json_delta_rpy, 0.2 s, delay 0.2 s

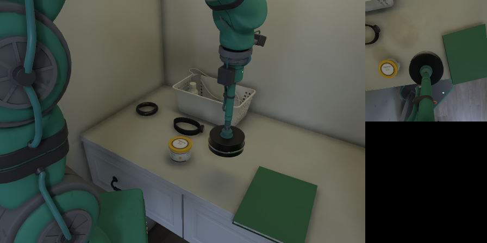R 406 286 133, -1 1 -100, 71 -71 -1, 0. Camera 199 -274 565, 14 82 -55, 99 -17 -1

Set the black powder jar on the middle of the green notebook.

{"arm": {"position": {"x": 30.5, "y": -35.8, "z": -9.8}}}
